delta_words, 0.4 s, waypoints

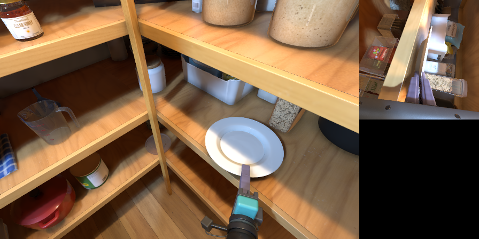R 179 537 298, 31 17 94, 5 -99 16, 4. Camera 565, -4 71 71, 100 6 0

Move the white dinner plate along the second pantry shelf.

R left 1 up 15 tipaway 2 tipright 1 close 3
